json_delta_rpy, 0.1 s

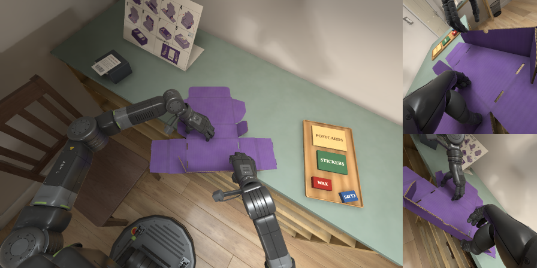R 545 -101 898, 11 8 -99, 82 56 14, 44, tips 15 17 125, 21 76 125, 4 76 125, -12 78 122, -28 79 109. L 620 100 816, 0 -1 -100, -25 97 -1, 77, tips 15 0 124, 21 -92 125, 4 -92 125, -12 -94 121, -27 -95 107. Base. Camera 319 -62 1602, 37 18 -91, 54 -84 5

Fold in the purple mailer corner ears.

{"right": {"position": {"x": 1.6, "y": 0.1, "z": -7.3}, "grip": 0.47}, "left": {"grip": 0.78}}
